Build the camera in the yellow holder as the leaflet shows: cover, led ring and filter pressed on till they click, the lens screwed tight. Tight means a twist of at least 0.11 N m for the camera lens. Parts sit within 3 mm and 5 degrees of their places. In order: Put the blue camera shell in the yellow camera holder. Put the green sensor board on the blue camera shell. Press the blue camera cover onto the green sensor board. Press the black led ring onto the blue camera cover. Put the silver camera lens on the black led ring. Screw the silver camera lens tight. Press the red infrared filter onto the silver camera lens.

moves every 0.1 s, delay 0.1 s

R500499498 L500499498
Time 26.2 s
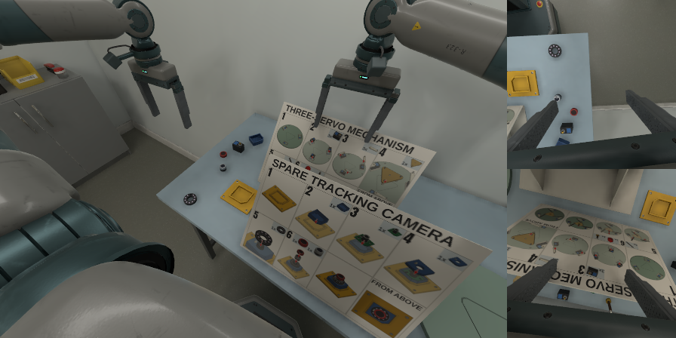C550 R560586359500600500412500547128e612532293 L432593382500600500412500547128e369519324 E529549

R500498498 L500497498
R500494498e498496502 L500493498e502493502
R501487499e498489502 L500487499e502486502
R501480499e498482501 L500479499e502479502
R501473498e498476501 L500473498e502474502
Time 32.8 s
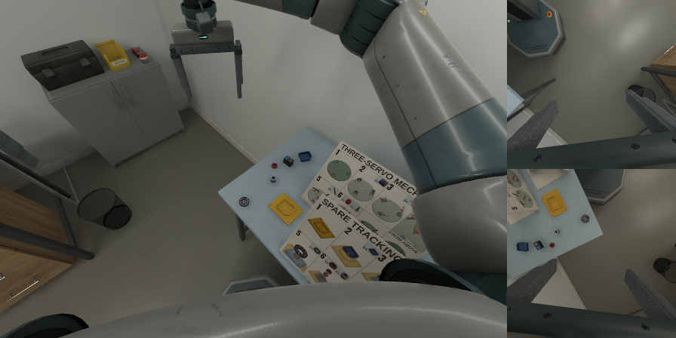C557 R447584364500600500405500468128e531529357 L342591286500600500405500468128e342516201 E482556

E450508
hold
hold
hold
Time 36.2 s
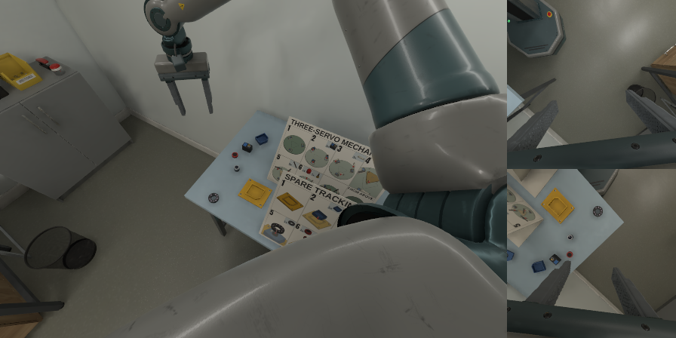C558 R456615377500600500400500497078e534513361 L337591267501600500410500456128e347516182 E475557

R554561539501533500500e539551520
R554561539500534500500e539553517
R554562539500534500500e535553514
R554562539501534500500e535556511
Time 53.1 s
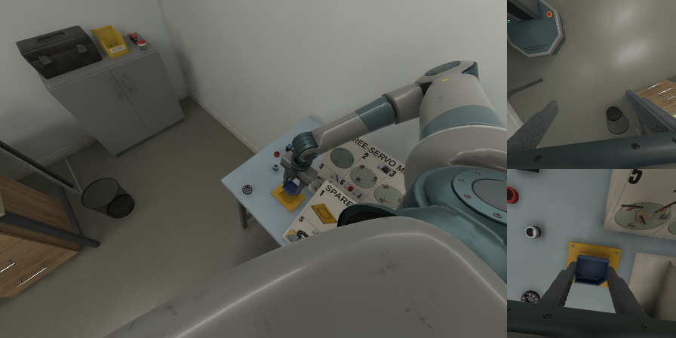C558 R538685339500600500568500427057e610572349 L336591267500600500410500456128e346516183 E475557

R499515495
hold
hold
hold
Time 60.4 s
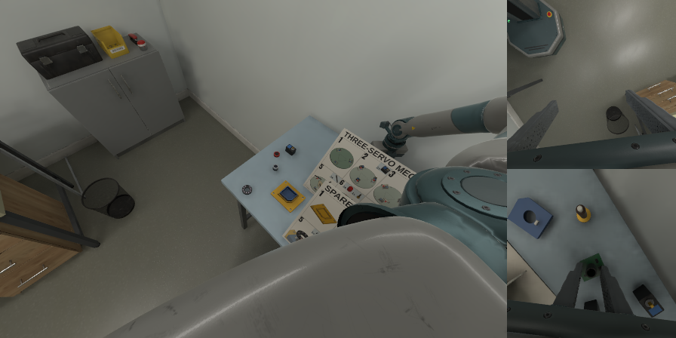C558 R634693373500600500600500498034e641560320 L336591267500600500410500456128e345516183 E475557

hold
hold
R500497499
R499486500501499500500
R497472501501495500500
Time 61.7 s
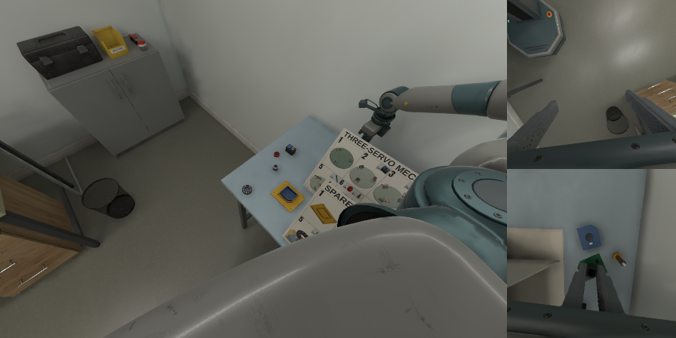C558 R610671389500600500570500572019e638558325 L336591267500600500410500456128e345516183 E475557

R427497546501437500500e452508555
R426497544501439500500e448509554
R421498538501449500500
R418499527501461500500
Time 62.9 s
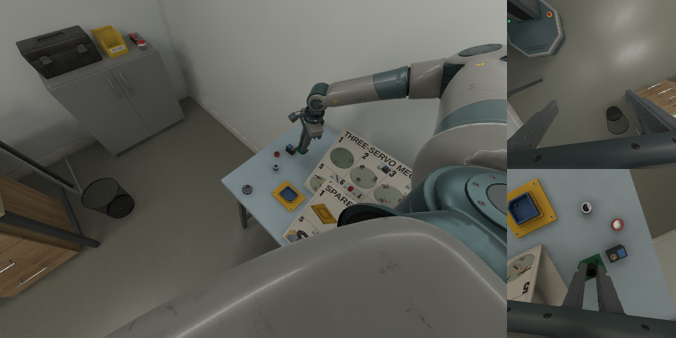C558 R549670376500600501483499599019e617560346 L336590267500600500410500456128e346516183 E475557

R470504412
R471509414e488515507
R474520423
R478529436
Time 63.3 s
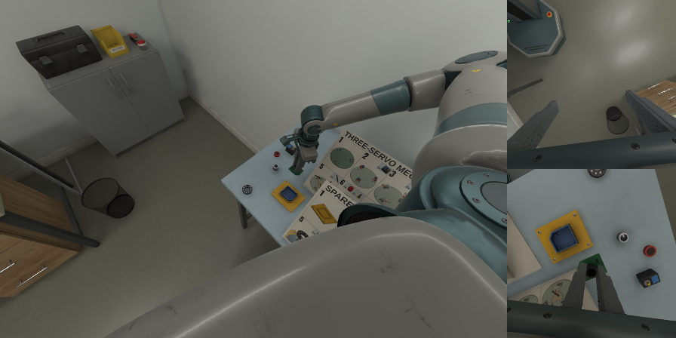C558 R542672353500600501483499599019e615565347 L336590267500600500410500456128e346516183 E475557

R486534457
R492533475
R497523489
hold
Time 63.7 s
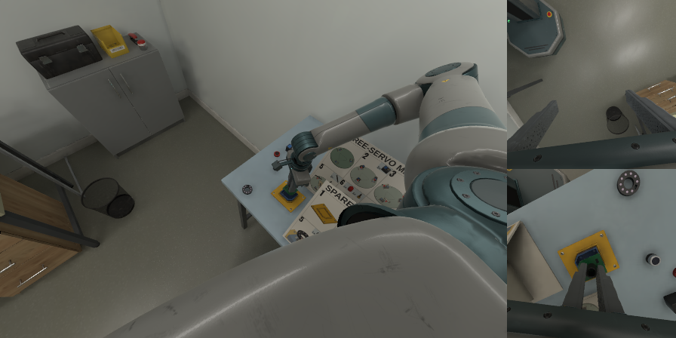C558 R537682340500600500483500599019e610573349 L336590267500600500410500456128e346516183 E475557

hold
hold
hold
hold
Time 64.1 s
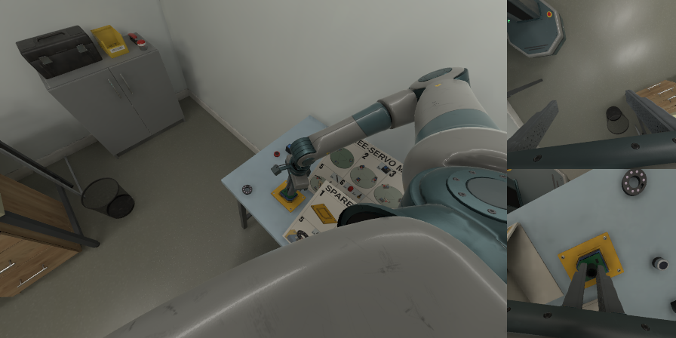C558 R537684339500600500483500599019e610573349 L336590267500600500410500456128e346516183 E475557

hold
hold
hold
R502500499
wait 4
R500500500
R500501500
R500505500
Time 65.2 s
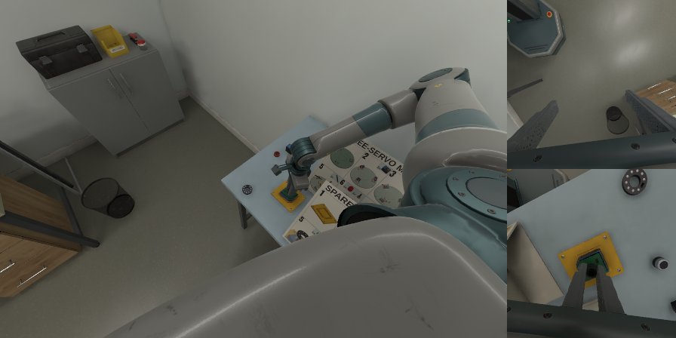C558 R537684339500600500483500599019e610574349 L336590267500600500410500456128e346516183 E475557

R501509499
R501511499
R501510499
hold
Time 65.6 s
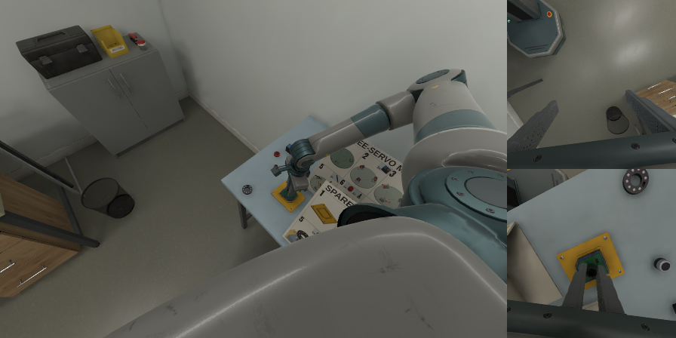C558 R537687339500600500483500599019e609575349 L336590267500600500410500456128e346516183 E475557

hold
hold
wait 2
R501500500500500500540
R501500500500500500540
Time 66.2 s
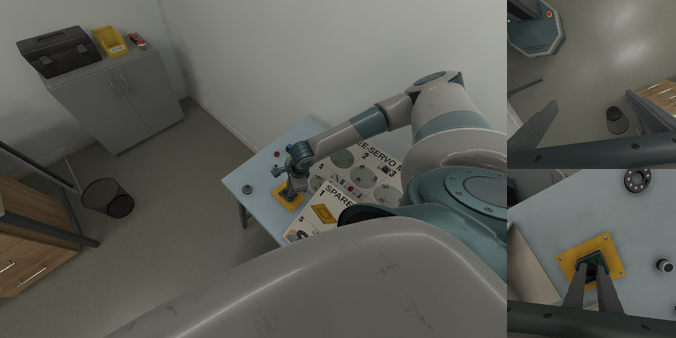C558 R537688339500600500483500599021e609576349 L336590267500600500410500456128e346516183 E475557

R501500500500500500540
R500500499500500500519
hold
hold
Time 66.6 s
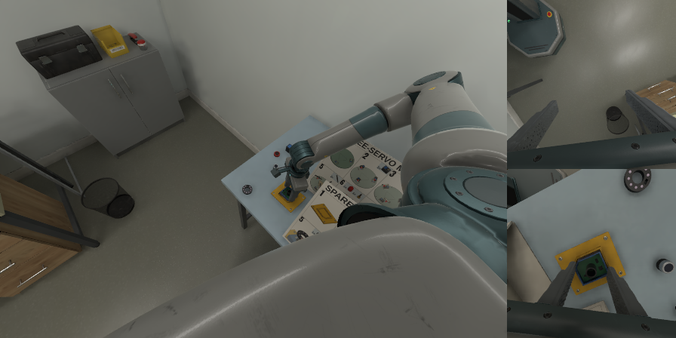C558 R537688339500600500483500599059e608576349 L336590267500600500410500456128e346516183 E475557

hold
hold
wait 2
R502493500
R503483502
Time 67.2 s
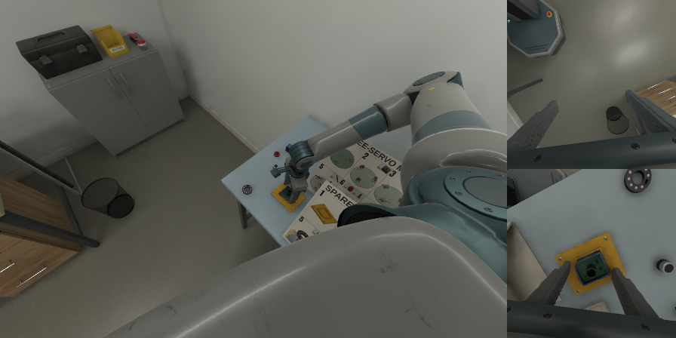C558 R537687339500600500483500599078e608576349 L336590267500600500410500456128e346516183 E475557

R508476515500503500500e511481498
R517475534500509500500e516475495
R526480553500520500500
R533486567500533500500
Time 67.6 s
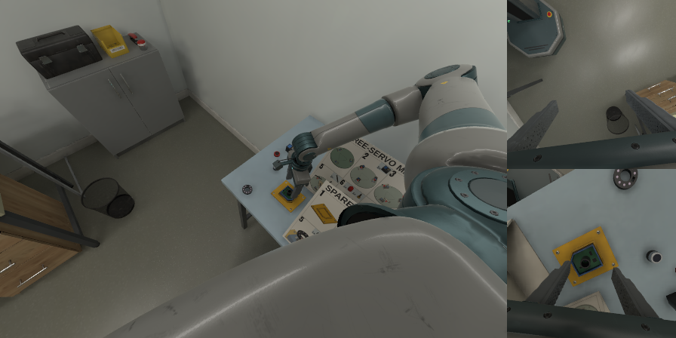C558 R541681347500600500491500600078e613569348 L336590267500600500410500456128e346516183 E475557

R535492573500544500500
R537495576500552500500
R537497577501556500500e505495497
R537498577501558500500e500495501
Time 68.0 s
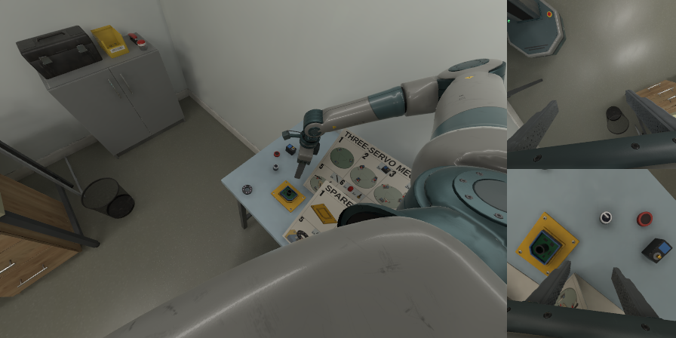C558 R551679370500600499540501592078e618566345 L336590267500600500410500456128e346516183 E475557

R538499577501558500500
R538499577501558500500
R542499574501558500500
R548499568501559500500
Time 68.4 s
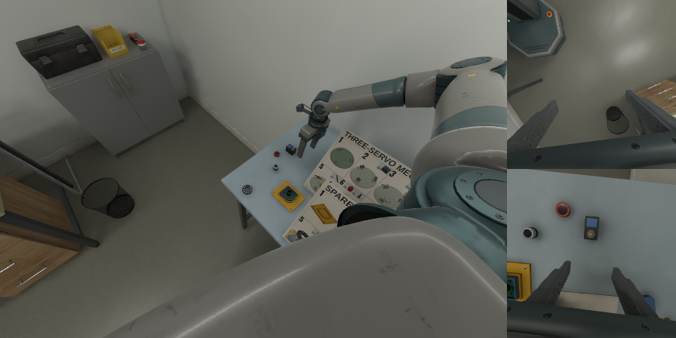C558 R562679394500600499586501551078e616566346 L336590267500600500410500456128e346516183 E475557

R559499552501559499500
R569499529501559499500
R575499503501556499500
R577500478501552499500
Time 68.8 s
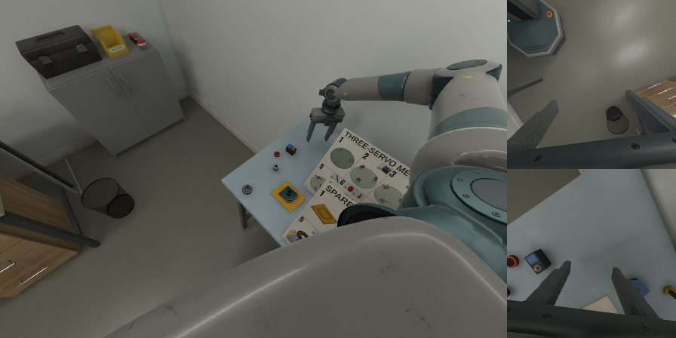C558 R581679406500600499600500491078e618567344 L336590267500600500410500456128e346516182 E475557

R571504465501542500500e541488464
R562509462501530500500e534489469
R547515468501519500500e523494477
R529520478
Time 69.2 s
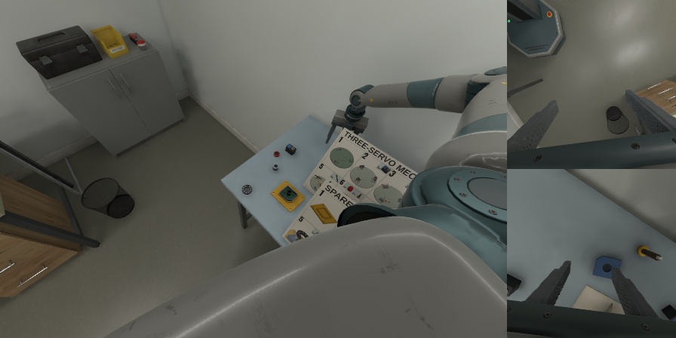C558 R602682396500600500588501452078e629564334 L336590267500600500410500456128e345516183 E475557

R515519488
R506513495
hold
hold
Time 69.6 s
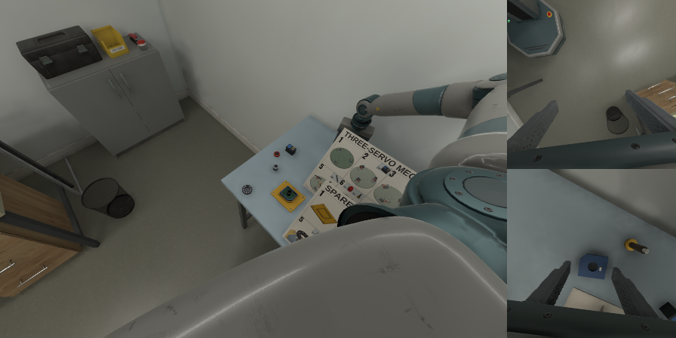C558 R605687394500600500587500451078e630565333 L336591267500600500410500456128e346516183 E475557

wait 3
R500499499
hold
hold
R499498498
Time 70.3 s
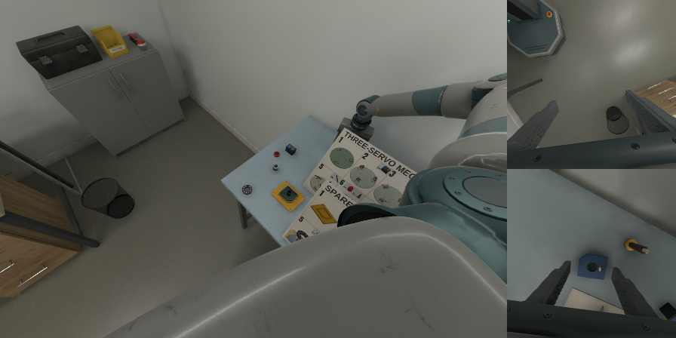C558 R605687394500600500587500451078e630565333 L336590267500600500410500456128e346516183 E475557

hold
hold
R500499499
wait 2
R501506499500500500497
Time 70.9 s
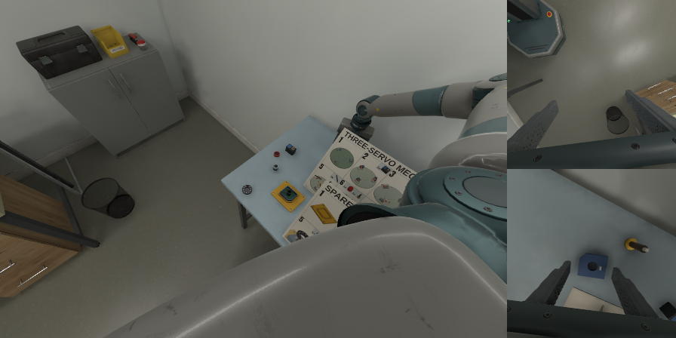C558 R605687394500600500587500451078e631565333 L336590267500600500410500456128e346516183 E475557

R502512498499501500500
R502517498
R501518498
R501514499
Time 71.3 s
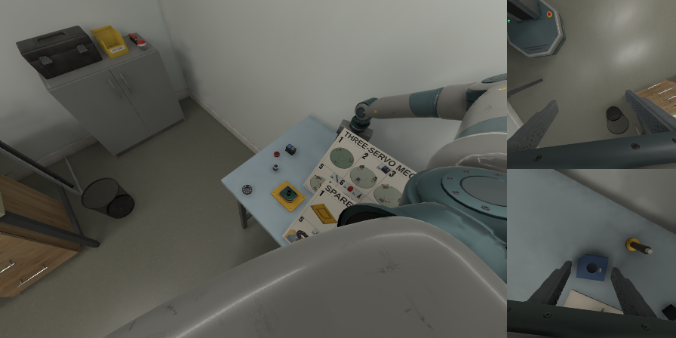C558 R605692394500600499587500450075e629567334 L336590267500600500410500456128e346516183 E475557

R501510499
R500506499
hold
hold
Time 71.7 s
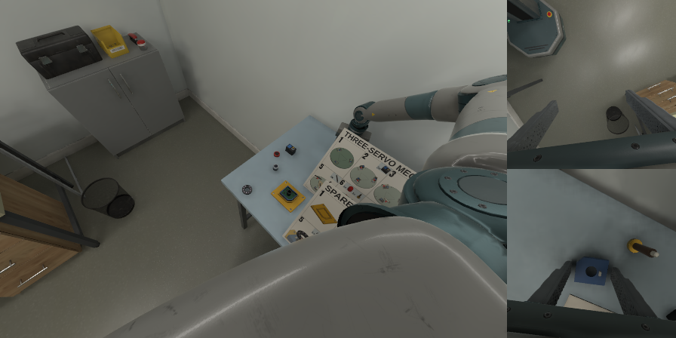C558 R605694394500600499587500450075e628569335 L336590267500600500410500456128e346516183 E475557

hold
hold
R501499499501500500460
R501499499501500500460
R501499499500500500460
